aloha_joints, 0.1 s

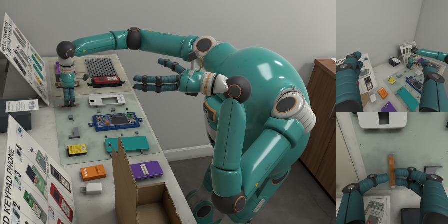R joints 74 74 -50 69 -95 89 112, 558 -463 19, 1 0 -100, 18 98 0, 12, tips 0 -15 129, 12 14 130, -12 14 130. L joints 71 29 9 136 -121 87 -71, 460 61 403, 63 -78 -7, -78 -63 1, 126, tips 0 75 145, 12 -74 147, -12 -74 147. Torso joints 436. Base. Camera 876 842 846, -44 -72 -54, -88 47 10
[1.238, 0.502, 0.162, 2.381, -2.111, 1.515, -1.237, 1.00, 0.000, 0.075, 0.145, 0.012, -0.074, 0.147, -0.012, -0.074, 0.147, 1.290, 1.288, -0.874, 1.211, -1.652, 1.556, 1.957, 0.09, 0.000, -0.015, 0.129, 0.012, 0.014, 0.130, -0.012, 0.014, 0.130, 0.436, 0.000, 0.000, 0.000]

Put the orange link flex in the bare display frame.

[1.237, 0.502, 0.162, 2.381, -2.111, 1.514, -1.238, 1.00, 0.000, 0.075, 0.145, 0.012, -0.074, 0.147, -0.012, -0.074, 0.147, 1.285, 1.283, -0.876, 1.210, -1.655, 1.548, 1.959, 0.10, 0.000, -0.015, 0.129, 0.012, 0.014, 0.130, -0.012, 0.014, 0.130, 0.436, 0.000, 0.000, 0.000]
